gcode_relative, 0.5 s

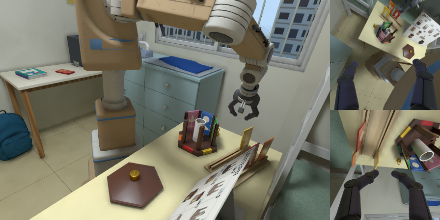R 474 -369 241, 34 31 -89, -61 79 4, 29, tips 0 -23 146, 0 23 146. L 263 100 521, 14 -47 -87, -55 -77 33, 126, tips 0 75 146, 0 -74 147. Base. Camera -94 -896 597, 35 82 -45, 93 -35 7

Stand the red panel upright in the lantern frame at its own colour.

T1 G91 G1 X10.4 Y-77.5 Z-49.5 A2.7 B-3.7 C-17.6 S29.1
T2 G91 G1 X-0.1 Y-0.4 Z0.0
